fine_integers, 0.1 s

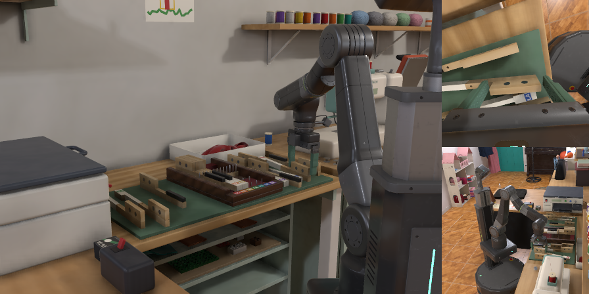R 549 82 48, 0 0 -100, -88 -47 0, 103. Base. Camera -905 351 469, 97 0 -24, 0 -100 0
54934,8208,4764,-26887,16214,69,10314,0,0,0

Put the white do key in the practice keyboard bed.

54936,8207,4769,-26890,16209,70,7614,-15,-16,0
